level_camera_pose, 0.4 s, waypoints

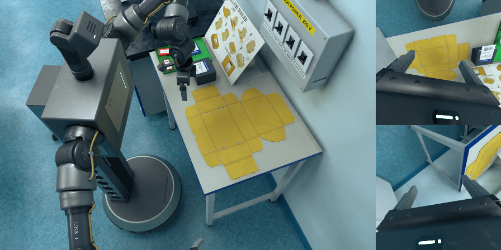R 0 1140 119, 34 74 58, -25 -52 81, 110. L -58 918 737, 0 100 0, 9 0 100, 110. Base. Camera 2121, -5 86 51, 100 5 0
R500785280534574558475448581110 L486730434500600500509500600110 B500500500

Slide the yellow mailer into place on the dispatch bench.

R527782327528563572427465559110
